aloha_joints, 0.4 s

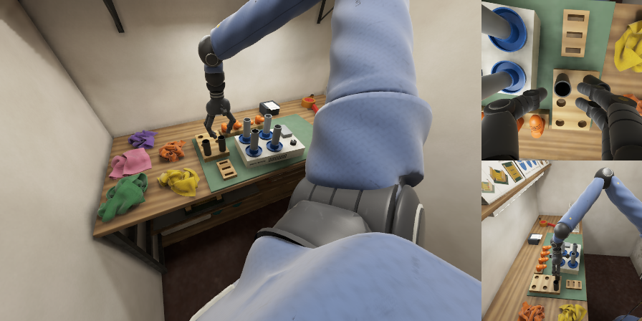R joints -32 132 18 114 -56 22 72, 663 -491 162, 0 -1 -100, 38 92 -1, 53, tips 0 -38 176, 15 37 178, -15 37 178. Torso joints 610. Base. Head -46 44. Camera 113 -66 629, 50 -51 -70, -72 -70 0
[-0.560, 2.309, 0.307, 1.986, -0.979, 0.392, 1.257, 0.35, 0.000, -0.038, 0.176, 0.015, 0.037, 0.178, -0.015, 0.037, 0.178, 0.610, 0.000, 0.000, 0.000, -0.802, 0.766]

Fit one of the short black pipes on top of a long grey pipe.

[-0.565, 2.299, 0.304, 1.989, -0.967, 0.380, 1.248, 0.35, 0.000, -0.038, 0.176, 0.015, 0.037, 0.178, -0.015, 0.037, 0.178, 0.610, 0.000, 0.000, 0.000, -0.802, 0.766]
